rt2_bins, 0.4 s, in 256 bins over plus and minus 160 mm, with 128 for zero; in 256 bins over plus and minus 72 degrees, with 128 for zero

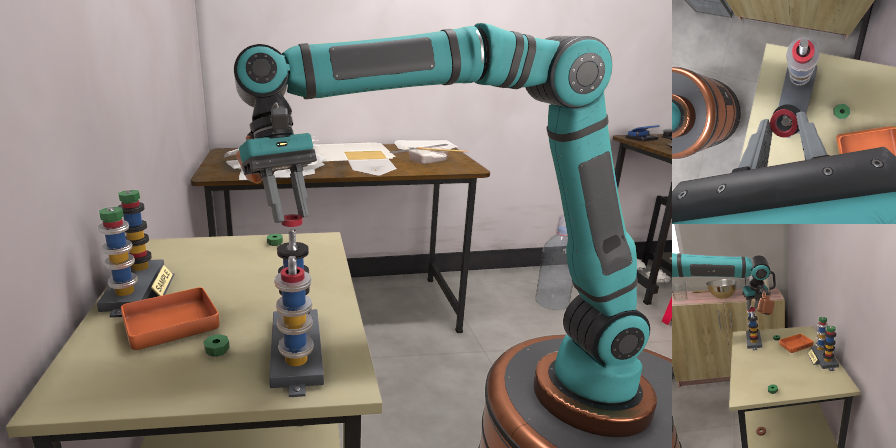R 746 232 219, -21 36 -91, 87 50 0, 33. Camera 669 1002 489, 1 -94 -35, -100 0 -1

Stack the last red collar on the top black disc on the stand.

0 128 128 106 128 128 128 202
